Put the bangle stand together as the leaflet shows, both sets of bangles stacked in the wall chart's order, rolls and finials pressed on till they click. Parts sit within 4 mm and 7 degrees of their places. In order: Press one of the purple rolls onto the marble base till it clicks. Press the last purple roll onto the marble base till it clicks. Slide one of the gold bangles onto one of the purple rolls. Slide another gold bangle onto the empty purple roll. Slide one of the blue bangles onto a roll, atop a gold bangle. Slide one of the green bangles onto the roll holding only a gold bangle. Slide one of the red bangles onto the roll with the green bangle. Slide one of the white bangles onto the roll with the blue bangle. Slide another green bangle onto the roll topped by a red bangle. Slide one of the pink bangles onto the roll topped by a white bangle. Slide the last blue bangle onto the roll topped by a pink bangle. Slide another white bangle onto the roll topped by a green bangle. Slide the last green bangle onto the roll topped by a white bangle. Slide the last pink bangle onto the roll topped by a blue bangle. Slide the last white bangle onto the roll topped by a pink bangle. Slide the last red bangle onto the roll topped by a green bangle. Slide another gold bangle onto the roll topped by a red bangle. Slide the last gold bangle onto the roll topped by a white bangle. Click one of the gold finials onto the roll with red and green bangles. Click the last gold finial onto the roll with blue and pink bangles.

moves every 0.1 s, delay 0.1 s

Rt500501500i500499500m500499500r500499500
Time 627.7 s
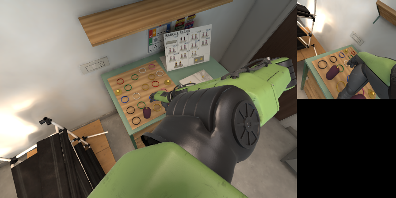C560 R516674340500600500422500562096t515488623i521606624m504606625r487607622e590577313 E449559

R498500500500502500500t500509501i500491501m500491500r500491500
R496499501501505500500t500512501i500487501m500488500r500488500
R493498503502509501500t500508501i500494501m500488500r500489500
R489497504502512501500t500506500i500495500m500495500r500495500
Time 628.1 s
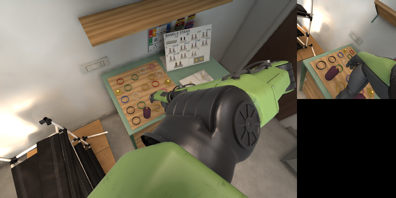C560 R515673341500600501425499566082t515498624i521594625m504596625r487596622e590578312 E449559

R486497504503515501500t500505500i500498500m500499500r500497500
R485497505502517501500t500517500i500490500m500497500
R484496506501518501500t500505500i500498500m500498500
R483495507501518501500t500496500i500501500m500499500
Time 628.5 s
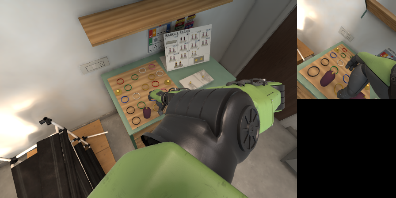C560 R510672343499600504443496582065t515510625i521588626m504591625r488592622e589590304 E449559

R482495507500517500500
R482495508499517500500
R482494508498517500500
R483494508497515500500
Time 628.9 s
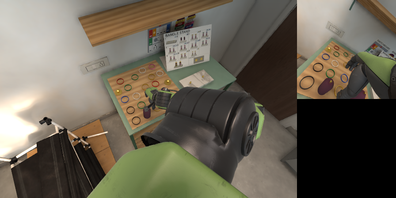C560 R502670346499600504466496594073t515503625i521591626m504591625r488592622e581605296 E449559

R487495506497512499500
R491496505498509499500
R495498503499505500500
hold
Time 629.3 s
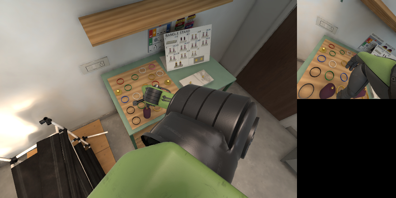C560 R497668348500600500482500598073t515503625i521591626m504591625r488592622e571615294 E449559

hold
hold
R500502500
R500508500e500508500
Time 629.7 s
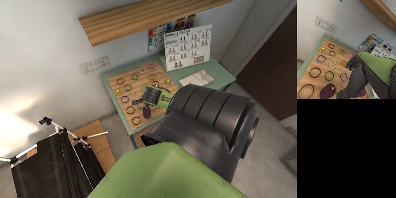C560 R497668348500600500483500598073t515503625i521591626m504591625r488592622e570616294 E449559

R500517500e500517500
R500524499e500523499
R500527499e499524498
R500526500e499524498
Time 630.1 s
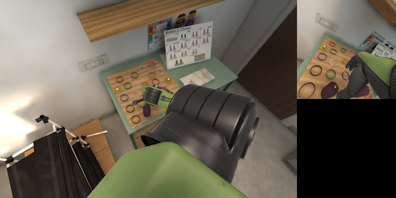C560 R497669348500600500482500598073t515503625i521591626m504591625r488592622e570615293 E449559

R499524500e499523499
R499521500e500522500
R499517499e501521502
R500510499e501514502
